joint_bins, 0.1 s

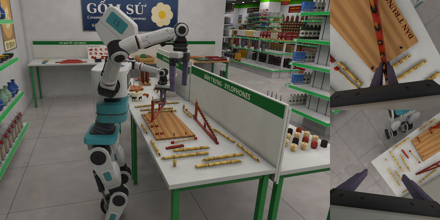R joints -17 139 27 69 -46 106 -145, 421 -430 448, 0 0 -100, 50 87 0, 128. L joints 109 81 -116 111 89 -83 105, 384 419 100, 0 1 -100, -97 25 0, 13. Torso joints 381. Base. Camera 292 -1678 739, 5 95 -31, 100 -5 2

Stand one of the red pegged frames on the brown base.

128 128 128 128 128 128 128 255 131 129 125 137 127 130 149 0 128 128 128 128
